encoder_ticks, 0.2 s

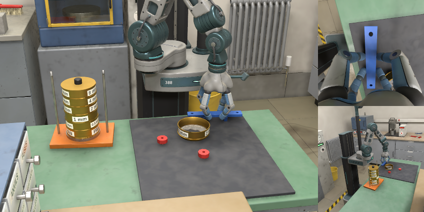R joints 34 -88 13 137 0 29 103, 356 123 39, 0 0 -100, 65 -76 0, 47, tips 0 -34 157, 32 0 157, 0 32 158, -32 0 158. Torso joints 575. Base. Camera 1612 -211 707, -89 10 -45, 11 99 0
2436,1050,2201,3610,2046,2380,3222,47,0,-34,157,32,0,157,0,32,158,-32,0,158,575,0,0,2048

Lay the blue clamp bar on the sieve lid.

2436,1050,2200,3611,2046,2380,3222,34,0,-27,155,22,0,154,0,21,154,-22,0,154,575,0,0,2048
